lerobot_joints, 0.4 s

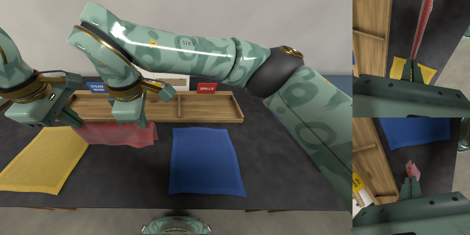R joints 107 -5 -78 95 -136 127 -37, 396 100 180, 12 1 -99, -99 -3 -12, 6. L joints 124 72 -94 133 138 -115 11, 392 289 182, 14 -1 -99, -99 -2 -14, 4. Torso joints 256. Base. Head 0 49. Camera 179 0 447, 66 0 -75, 0 -100 0
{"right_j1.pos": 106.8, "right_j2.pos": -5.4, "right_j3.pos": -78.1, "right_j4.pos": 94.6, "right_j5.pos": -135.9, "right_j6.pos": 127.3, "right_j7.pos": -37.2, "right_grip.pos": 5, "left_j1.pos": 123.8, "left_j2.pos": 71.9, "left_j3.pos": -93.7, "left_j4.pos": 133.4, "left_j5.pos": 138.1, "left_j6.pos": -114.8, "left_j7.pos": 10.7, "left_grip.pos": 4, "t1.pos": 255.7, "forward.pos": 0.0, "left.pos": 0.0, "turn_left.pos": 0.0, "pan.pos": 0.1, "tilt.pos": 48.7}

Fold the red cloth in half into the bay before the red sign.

{"right_j1.pos": 107.3, "right_j2.pos": 3.4, "right_j3.pos": -79.4, "right_j4.pos": 100.0, "right_j5.pos": -136.1, "right_j6.pos": 125.5, "right_j7.pos": -39.3, "right_grip.pos": 6, "left_j1.pos": 121.6, "left_j2.pos": 61.5, "left_j3.pos": -93.1, "left_j4.pos": 130.4, "left_j5.pos": 132.2, "left_j6.pos": -110.3, "left_j7.pos": 15.5, "left_grip.pos": 0, "t1.pos": 255.8, "forward.pos": 0.0, "left.pos": 0.0, "turn_left.pos": 0.0, "pan.pos": 0.1, "tilt.pos": 48.7}
